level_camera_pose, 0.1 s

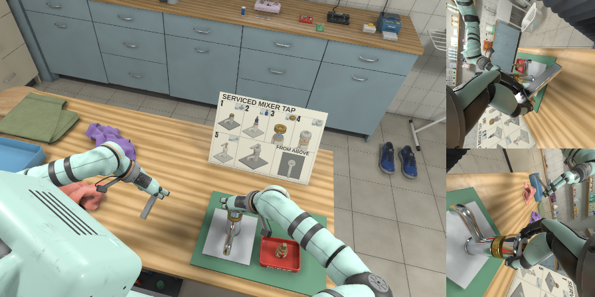R 91 836 515, 10 91 40, -97 0 23, 48, tips 13 9 105, 18 70 105, 3 70 105. L -152 790 533, 19 91 37, -89 0 46, 21, tips 13 -20 104, 18 -53 106, 4 -54 106. Base. Camera 1001, 4 74 68, 100 -6 0
R523709379510591540403500523048t500500500i500500500m500500500 L462698383519591537411500546021t500500500i500500500m500500500 B500500500

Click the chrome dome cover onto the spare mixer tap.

R523713379510591541403500523033t501528494i499482497m501488498 L462698383519591537411500546006t502478493i499514495m500504499
